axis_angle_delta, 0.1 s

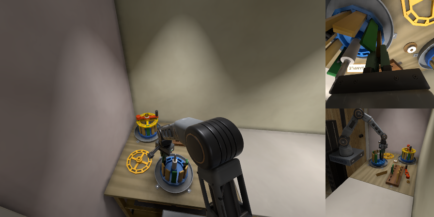R 432 217 138, 0 1 -100, 48 87 0, 8. Base. Camera 27 177 769, 80 10 -59, 12 -99 0

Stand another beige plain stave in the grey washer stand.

position: 0.0 0.0 0.0; rotation: 0.12 -0.05 -0.99 0.2; gripper: 1.9
base: 0.0 0.0 0.0
